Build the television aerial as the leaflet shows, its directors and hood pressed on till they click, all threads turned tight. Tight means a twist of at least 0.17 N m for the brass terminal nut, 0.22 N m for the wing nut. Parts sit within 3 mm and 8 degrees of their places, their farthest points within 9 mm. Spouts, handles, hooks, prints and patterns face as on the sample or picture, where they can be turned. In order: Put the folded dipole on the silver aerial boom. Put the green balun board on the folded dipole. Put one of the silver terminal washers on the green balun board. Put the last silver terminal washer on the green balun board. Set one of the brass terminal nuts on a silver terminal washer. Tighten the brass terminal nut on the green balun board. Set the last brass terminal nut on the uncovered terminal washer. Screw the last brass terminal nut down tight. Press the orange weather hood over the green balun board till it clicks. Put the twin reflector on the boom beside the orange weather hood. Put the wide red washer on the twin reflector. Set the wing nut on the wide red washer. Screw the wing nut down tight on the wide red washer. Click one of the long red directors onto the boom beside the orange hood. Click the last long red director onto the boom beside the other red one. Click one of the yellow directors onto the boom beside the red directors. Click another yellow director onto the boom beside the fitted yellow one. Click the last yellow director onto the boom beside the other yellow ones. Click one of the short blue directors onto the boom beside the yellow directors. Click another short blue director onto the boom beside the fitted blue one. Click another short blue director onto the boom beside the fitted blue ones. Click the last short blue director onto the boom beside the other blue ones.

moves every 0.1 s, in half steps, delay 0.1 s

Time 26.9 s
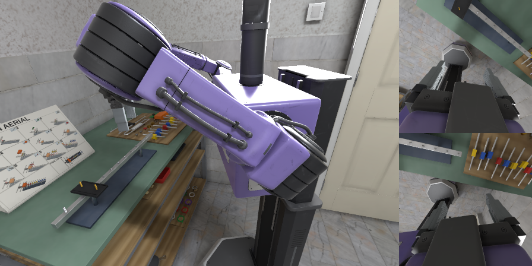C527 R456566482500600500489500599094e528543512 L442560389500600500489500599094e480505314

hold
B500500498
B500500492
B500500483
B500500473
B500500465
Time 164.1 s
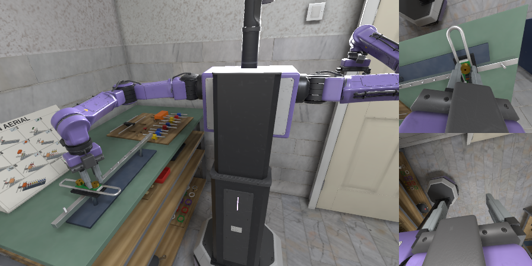C527 R673566476500600500596500473094e674543398 L409606372500600500427500432023e417552456

L500500500500656500500e502508501
L500500500500656500500
L500500500500658500500
L500500500500658500500
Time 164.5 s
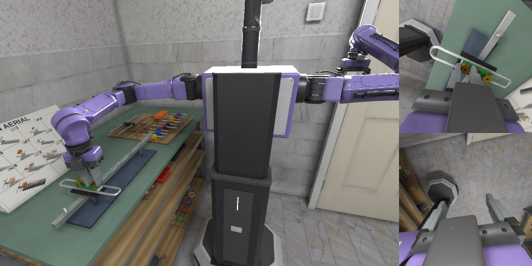C527 R673566476500600500596500473094e674543398 L409606372500600500400500508023e417553456

L500500500500658500500e502510501
L500500500500658500500
L500500500500658500500
L500500500500658500500
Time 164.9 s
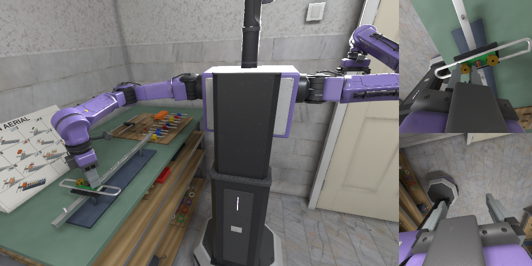C527 R673566476500600500596500473094e674543398 L409606372500600500439500579023e417554456

L500500500500656500500e501510498
L500500500500656500500
L500500500500656500500
L500500500500658500500e502514496
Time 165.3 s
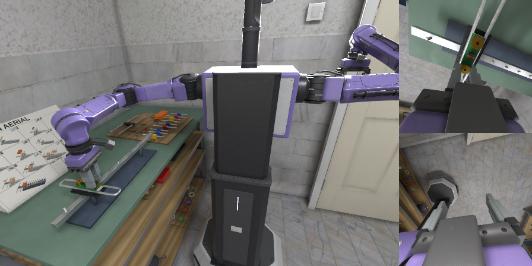C527 R673566476500600500596500473094e674543398 L409606372500600500518500598023e418555455

L500500500500658500500
L500500500500652500500
L500500500500620500500
L500500500500582500510
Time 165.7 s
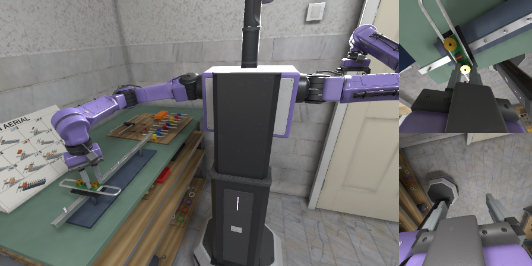C527 R673566476500600500596500473094e674542398 L409606372500600500585500553023e418557455

L500500500500544500500
hold
hold
hold
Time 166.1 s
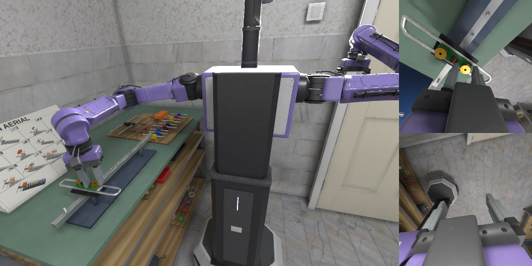C527 R673566476500600500596500473094e674542398 L409606372500600500598500520033e418557455

hold
L500500500500454500500
L500500500500408500500e500498500
L500498500500368500500
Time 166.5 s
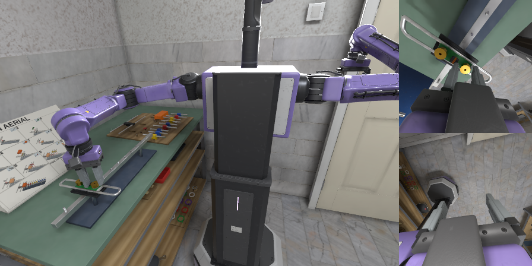C527 R673566476500600500596500473094e674542398 L409607372500600500597500522033e418557455

L500498500500350500500
L500498500500344500500
L497500501500344500500e500496500
L499500502500344500500
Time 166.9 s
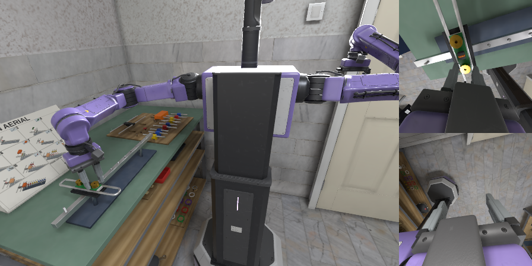C527 R673566476500600500596500473094e674542398 L409606372500600500558500582033e418556455

L499500502500344500500
L500500500500342500500
L500500500500342500500
L500500500500342500500e500496496
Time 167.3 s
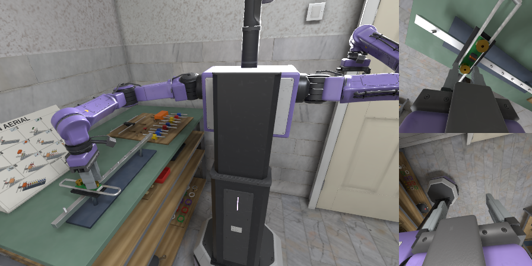C527 R673566476500600500596500473094e674542398 L409606372500600500478500598033e418555456

L500500500500344500500
L500500500500344500500
L500500500500342500500
L500500500500342500500
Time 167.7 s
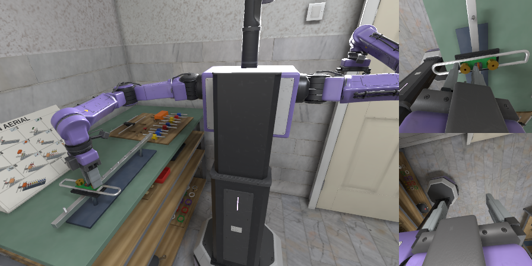C527 R673566476500600500596500473094e674543398 L409606372500600500413500549033e417554456

L500500500500342500500e501496498
L500500500500344500500
L500500500499344502500
L500500500499342502500
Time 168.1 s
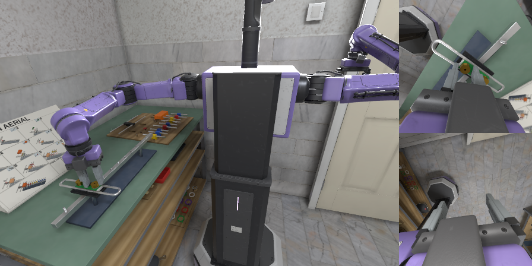C527 R673566476500600500596500473094e674543398 L409606372500600500405500468033e417553456

L500500500500348500500
L500500500500380500500
L500500500500418500500e503502499
L500500500500456500500
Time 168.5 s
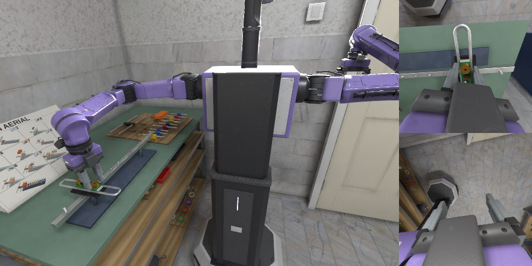C527 R673566476500600500596500473094e674543398 L409606372500600500456500410033e417551456

hold
hold
L500500500500498500467
hold
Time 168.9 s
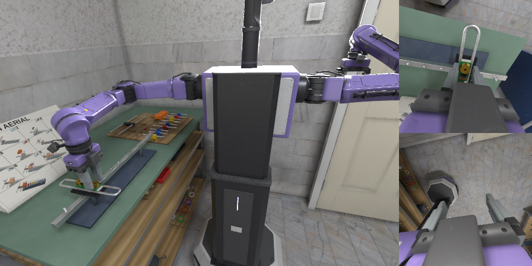C527 R673566476500600500596500473094e674543398 L409606372500600500474500403033e417552456

hold
hold
L500500500500508500500
L500500500500548500500
L500500500500592500500
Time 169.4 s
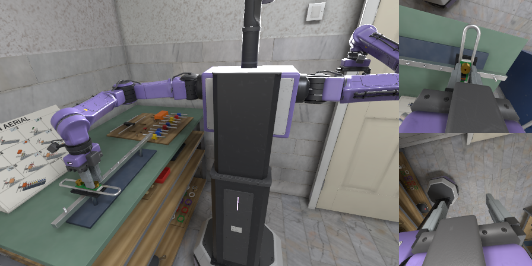C527 R673566476500600500596500473094e674543398 L409606372500600500474500403023e417552456

L500500500500630500500
L500500500500646500500e502506501
L500500500500654500500
L500500500500656500500
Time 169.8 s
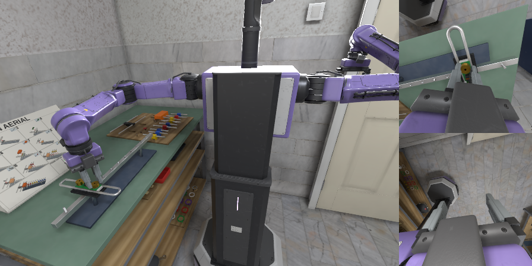C527 R673566476500600500596500473094e674543398 L409606372500600500427500432023e417552456

L500500500500658500500
L500500500500658500500e502510496
L498500499500658500500
L498500499500658500500
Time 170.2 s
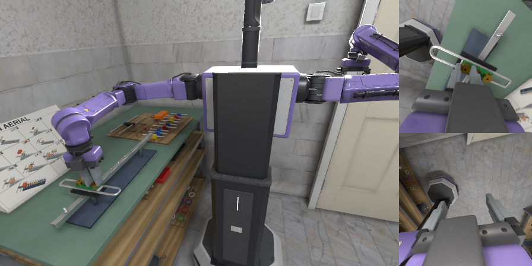C527 R673566476500600500596500473094e674543398 L409606372500600500400500508023e417553456

L498500499500656500500
L498500499500656500500e502512501
L498500499500658500500
L498500499500658500500
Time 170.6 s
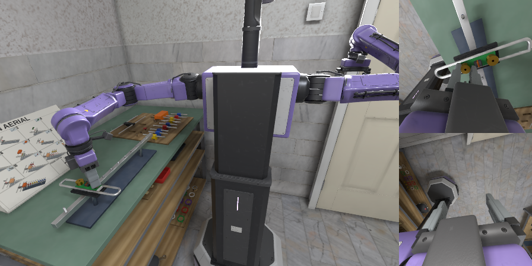C527 R673566476500600500596500473094e674542398 L409606372500600500439500579023e417554455

L498500499500658500500
L498500499500658500500
L498500499500658500500e501508498
L497500501500658500500
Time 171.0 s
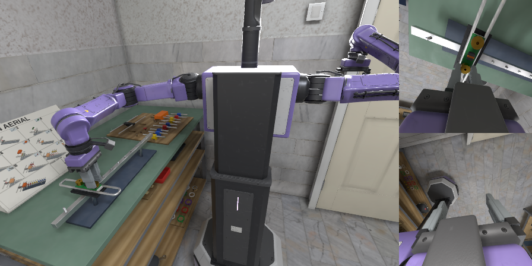C527 R673566476500600500596500473094e674542398 L409606372500600500518500598023e418555455

L497500501500656500500
L497500501500650500500e501510498
L497500501500620500500
L497500501500582500510
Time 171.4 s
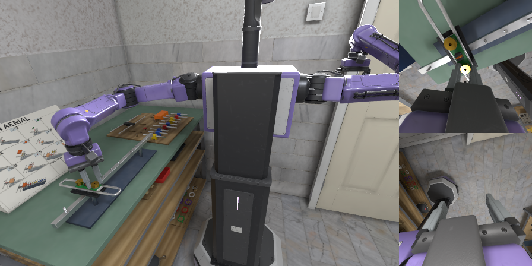C527 R673566476500600500596500473094e674543398 L409606372500600500585500553023e418556455

L499500502500546500500
hold
hold
hold
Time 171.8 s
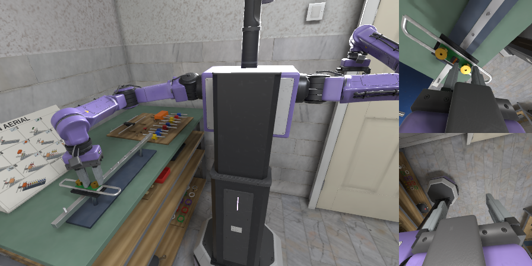C527 R672566476500600500596500473094e674543398 L408607372500600500598500520033e418557456

hold
hold
L500500500500472500500
L501500498500446500500
L501500498500424500500
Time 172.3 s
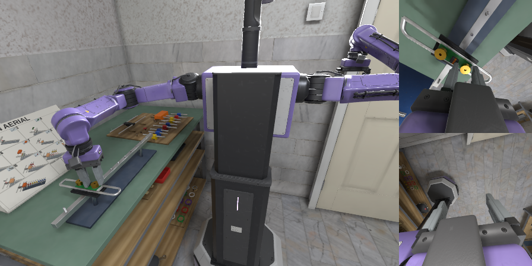C527 R673566476500600500596500473094e674543398 L409607372500600500598500521033e418557456

L499502497500418500500e501502498
L498500499500430500500
L500502500500448500500
L500500500500468500500
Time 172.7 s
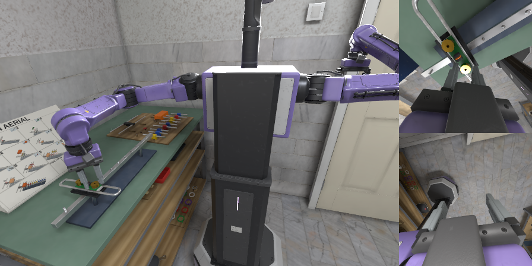C527 R673566476500600500596500473094e674542398 L409607372500600500582500557033e418557455

hold
hold
L500500500500500500467
hold
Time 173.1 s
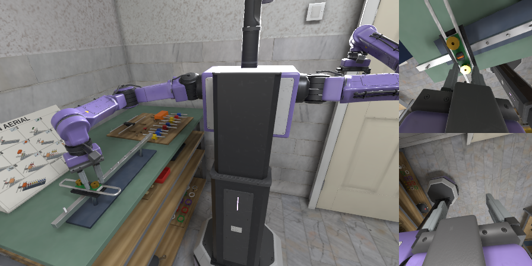C527 R673566476500600500596500473094e674542398 L409607372500600500573500568033e418557455

hold
L498500499500500500500
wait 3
L498500499500472500500
L498500499500444500500
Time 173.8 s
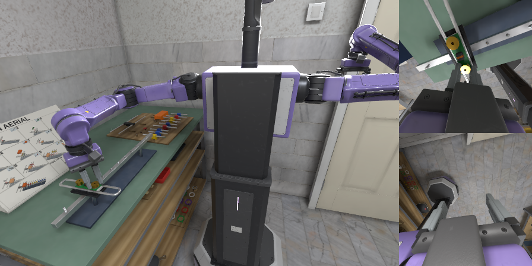C527 R673566476500600500596500473094e674542398 L409607372500600500573500568024e418557455

L500500500500420500500
L500500500500418500500
L498500499500462500500
L498500499500514500500
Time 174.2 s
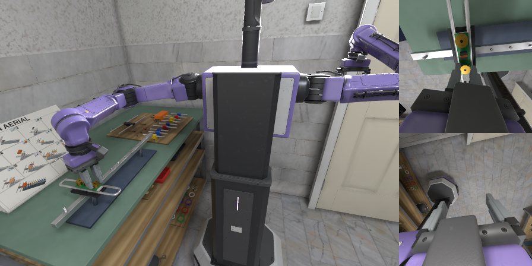C527 R673566476500600500596500473094e674542398 L409607372500600500548500588024e418556455

L498500499500548500500e501508498
L498500499500556500500
L498500499500548500500
L498500499500536500500
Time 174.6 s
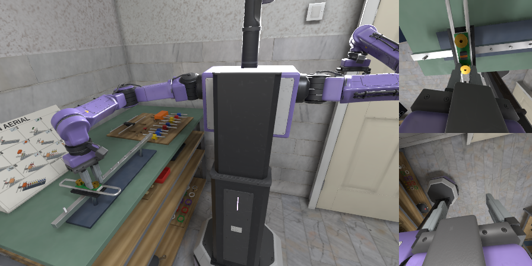C527 R673566476500600500596500473094e674543398 L409607372500600500557500582024e418556455

L498500499500524500500
hold
hold
hold
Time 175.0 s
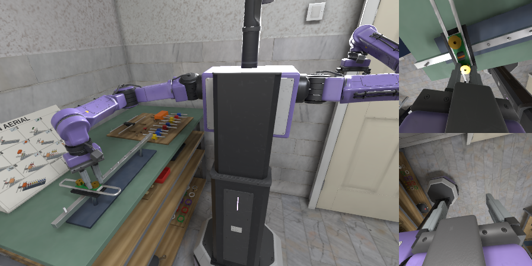C527 R673566476500600500596500473094e674543398 L409607372500600500569500573024e418556455

hold
L498500499500526500500
L498500499500546500500
L498500499500546500500
